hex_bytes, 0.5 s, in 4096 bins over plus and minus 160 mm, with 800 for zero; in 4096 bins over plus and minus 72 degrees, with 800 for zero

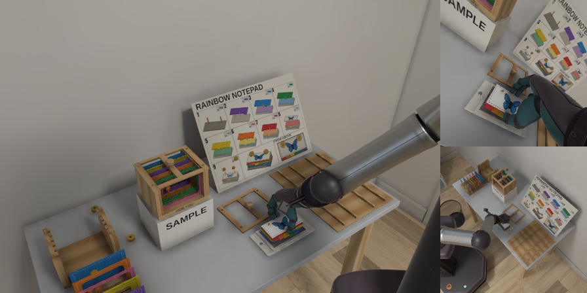R 164 763 721, -1 100 -1, -52 0 85, 47, tips 16 15 125, 24 77 125, 6 77 125, -10 41 61, -22 40 55. Base. Camera 811, -1 57 82, 100 1 0

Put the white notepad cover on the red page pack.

80180182A800800800AB7800800800800800800800800800800800800800800800800800800
